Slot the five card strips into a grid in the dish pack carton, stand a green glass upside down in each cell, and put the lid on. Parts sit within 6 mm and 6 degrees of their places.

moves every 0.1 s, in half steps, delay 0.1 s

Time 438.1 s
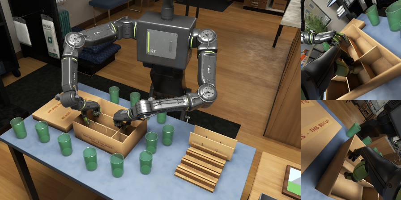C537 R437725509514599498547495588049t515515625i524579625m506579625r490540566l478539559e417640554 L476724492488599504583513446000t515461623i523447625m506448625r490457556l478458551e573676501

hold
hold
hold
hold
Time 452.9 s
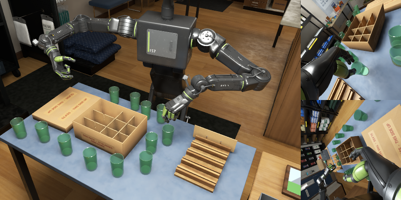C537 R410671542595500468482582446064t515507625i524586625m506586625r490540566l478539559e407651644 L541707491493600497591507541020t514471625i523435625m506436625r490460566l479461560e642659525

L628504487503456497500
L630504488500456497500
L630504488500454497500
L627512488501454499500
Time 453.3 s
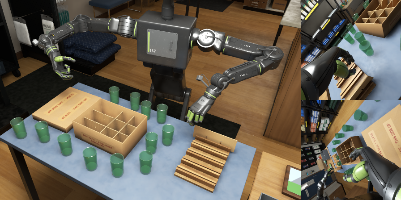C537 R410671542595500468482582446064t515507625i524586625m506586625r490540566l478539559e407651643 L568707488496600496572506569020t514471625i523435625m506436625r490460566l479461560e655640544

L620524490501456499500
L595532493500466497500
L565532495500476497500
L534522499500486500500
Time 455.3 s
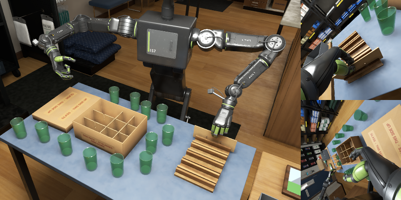C537 R410671542595500468482582446064t515507625i524586625m506586625r490540566l478539559e407651643 L589723485498600495550505587001t515461625i524446626m507445625r490460566l479461560e656634549

L502454504t501483495i499504498m499508498r500500497
L502426504t501485495i499505498m499507497l501500497e503492514
L502400504i499506498m500508496r500500497e502482518
L496386504r500500497l501499498e500480514
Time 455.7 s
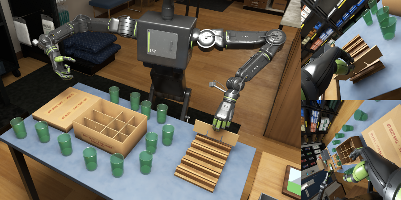C537 R410671542595500468482582446064t515507625i524586625m506586625r490540566l478539559e407651643 L589707485498600494550506587000t515459624i524445625m506446626r490460563l479461557e657627556

L470404505500508500500l501500498e500508489
L439438506500516500500r500500497l500500498
L405472507501524501500
L381496509501530501500r500499497l500500498
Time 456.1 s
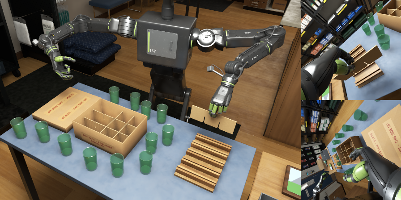C537 R410671542595500468482582446064t515507625i524586625m506586625r490540566l478539559e407651643 L576692486497600495559506581000t516459625i524445625m507446625r490460559l479460554e657631552

R504500501 L372508516500534500500
L370508523500534500500l500499498e424628362
L372504527500532500500t501487495r499499498
L371504529500532500500
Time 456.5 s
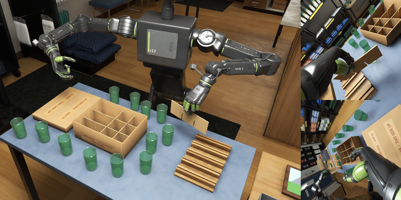C537 R410671541595500468482582446064t515507625i524586625m506586625r490540566l478539559e407651643 L547693490497600496577505563000t516459625i524445625m507446625r490459557l479459552e644655526

L371506529501534501500
L369506528499534501500r500498499l500499499
L369506528499534501500
L371504529501534501500
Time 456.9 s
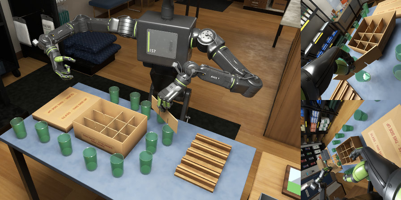C537 R410671541595500468482582446064t515507625i524586625m506586625r490540566l478539559e407651644 L522693495496600497590505544000t516459624i524445625m507446625r490458556l478459551e625666511

L372504530501532501500e366516450
L373504529499532501500
L372504527499534501500
L372504527501534501500
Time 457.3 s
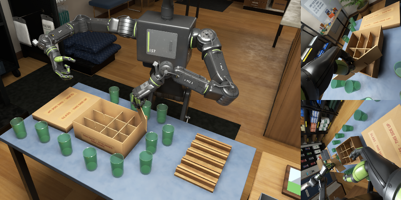C537 R410671542595500468482582446064t515507625i524586625m506586625r490540566l478539559e407651644 L490694501496600498598504517000t516459624i524445625m507446625r490457556l478458551e589671499

L372504527501534501500
L372504527500534503500
L372504527500532503500
L378504524500532503500
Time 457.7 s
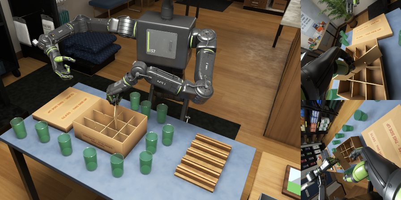C537 R410671541595500468482582446064t515507625i524586625m506586625r490540566l478539559e407651644 L464695506497600500600503494000t516459624i524445625m507446625r490457556l478458551e567669499

L400504521500526503500e395462527
L431502517501518501500e424452519
L468498508500508503500e455472513
Le480498509
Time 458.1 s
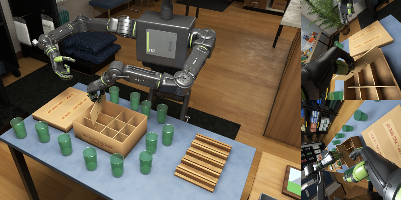C537 R410672542595500467482582446064t515507625i524586625m506586625r490540566l478539559e407651644 L444696510497600501597503477000t516459624i524445625m507446625r490457556l478458551e545660504

L506500500
L504500501501500501500
hold
hold
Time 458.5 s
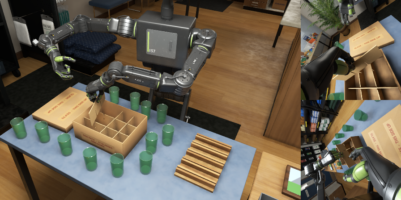C537 R410671541595500468482582446064t515507625i524586625m506586625r490540566l478539559e407651644 L444696510496600501597504477000t516459624i524445625m507446625r490457556l478458551e545660504

L506502503499502504500e494500503
L509502503497504506500m498508496e499494499
L511502503496506507500e501498499
L510506501496506510500e503506500
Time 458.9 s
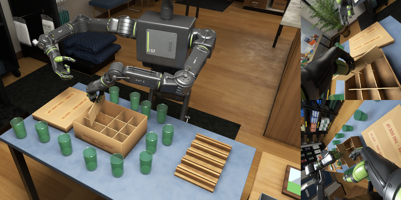C537 R410671542595500468482582446064t515507625i524586625m506586625r490540566l478539559e407651644 L444696510493600500596507474000t516459624i524445625m506446625r490457556l478458551e546660503

L507516504496506507500e500508503
L507524504499506504500e493508504
L504524504500510500500e487502507
L503520503500516500500e479494508
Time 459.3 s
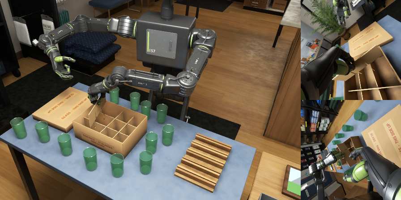C537 R410671542595500468482582446064t515507625i524586625m506586625r490540566l478539559e407651644 L445700510489599499595510469000t516459624i524445625m505447625r490457556l478458551e549660501

L504514504500524500500e473494511
L506510503500528500500e473494513
L506510503500526500500e469494515
L506514503499522501500e466498515
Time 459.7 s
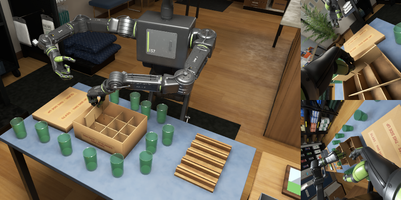C537 R410671542595500468482582446064t515507625i524586625m506586625r490540566l478539559e407651644 L445703509489599501586510451000t516459624i524445625m505447625r490457556l478458551e546657502

L504520504499514501500t500488496m500509496e474506516
L504528504e476512516
L506532503
L506534503
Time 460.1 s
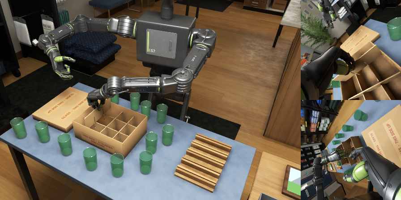C537 R410671542595500468482582446064t515507625i524586625m506586625r490540566l478539559e407651644 L444708510489599502583510445000t515460625i524445625m506447625r490457556l478458551e545657503

L506536503
L506538506
L506540506
L504540504
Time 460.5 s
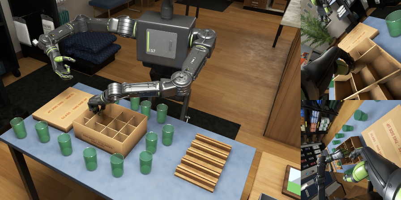C537 R410671542595500468482582446064t515507625i524586625m506586625r490540566l478539559e407651644 L445718510489599502583510445000t515460625i524446625m506447625r490457556l478458551e545663505

L504536504
L506530503
L506522503
L507512504
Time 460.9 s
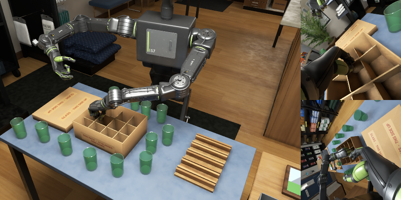C537 R410671542595500467482582446064t515507625i524586625m506586625r490540566l478539559e407651644 L444725509489599502583510445000t515460625i524446625m506448625r490457556l478458551e544667507

L507504504
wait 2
Lt500493498i499503499m500504498
Lt500501500i500501500m500501500
Lt500502500i500498500m500498500
Lt500504500i500496500m500496500
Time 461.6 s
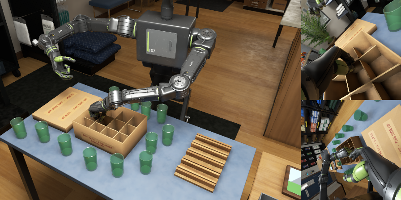C537 R410671542595500468482582446064t515507625i524586625m506586625r490540566l478539559e407651644 L445725510489599502583511446000t515461625i524445626m506447626r490457556l478458551e544667507

Lt500509500i501491500m500490500r500501502l500501501
Li500492500m500491500r500504503l500500503
L504498504t500505500i500496500m500495500r500501505l500501503
Lt500501499i499500500r500501504l501502506
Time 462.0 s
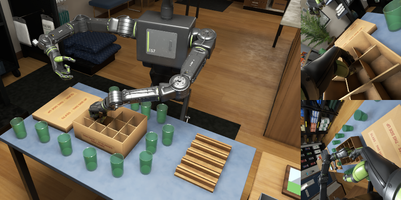C537 R410671541595500468482582446064t515507625i524586625m506586625r490540566l478539559e407651644 L445725509489599502583510446018t515470625i524436625m506437625r490460559l478459553e544668507

Lr500499505
Lr500501505
Lr500501504l500500502
Lr500500502
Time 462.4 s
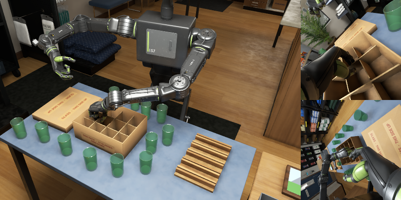C537 R410671542595500468482582446064t515507625i524586625m506586625r490540566l478539559e407651644 L444725510489599502583510446017t515469624i524438625m506438625r490460565l478461559e544668507

Lr500500501
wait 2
Rt500499500i500501500m500499500
Rt500495500i498506501m499489498
Rt500488500i495513500m499467480
Rt500484499i494515499m500461461
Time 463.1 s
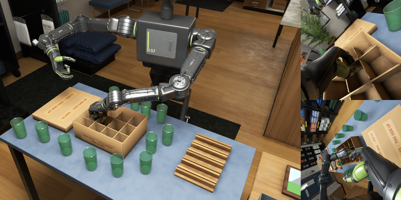C537 R410671542595500468482582446065t515502625i522593626m506571621r490540566l478539559e407651644 L444725510489599502583510446017t515469624i524438625m506438625r490460566l478461559e544667507

Rt500485498i493513497m500472458
Ri496507498m501489473
hold
Rt500499500m500499494
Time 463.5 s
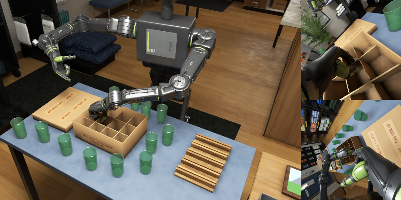C537 R410671542595500468482582446072t515488623i515606624m506543579r490540566l478539559e407651644 L444725510489599502583510446017t515469624i524438625m506438625r490460566l478461559e544667507

Rm500500495
L506492503
L506482503
L506464503
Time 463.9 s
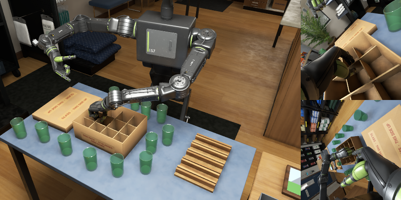C537 R410671542595500468482582446072t515488623i515606624m506543574r490540566l478539559e407651644 L445724510489599502583510445017t515469624i524438625m506438625r490460566l478461559e544667506

L506446503e483472498
L504436504t500512500i500488500m500487500e484466496
L503434503t500524500i500476500m500476500e482468499
L503444503t500527500i500472500m500472500
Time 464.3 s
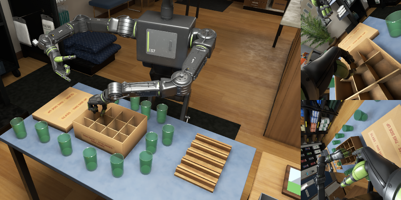C537 R410671542595500468482582446072t515488623i515606624m506543574r490540566l478539559e407651644 L445711510489599502583510445038t515479624i524426626m506426626r490460566l478461559e545659503

L504458504
L506476503
L506490503
hold
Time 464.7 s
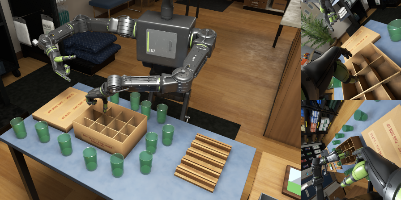C537 R410671542595500468482582446072t515488623i515606624m506543574r490540566l478539559e407651644 L444705510489599502583510446075t515498624i524408626m506408626r490460566l478461559e545656502

hold
hold
B500499497
B502494489
B504488477
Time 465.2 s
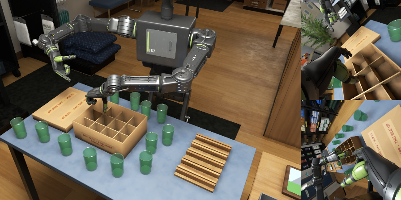C537 R409671543594500466481582446072t515488623i515606624m506543574r490540566l478539559e407651646 L443705511489599502582511444076t515498624i524408626m506407626r490460566l478461559e543656502

B506482464
B507476453
B508471444
B509467436
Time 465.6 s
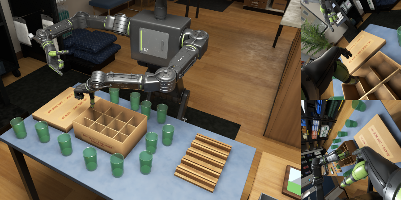C537 R391672561589500454474582449072t515488623i515606624m506543574r490540566l478539559e404651663 L421705524489599504574511434076t515498624i524408626m506407626r490460566l478461559e519656502

B509464430
B509462426
B510462425
B510462425
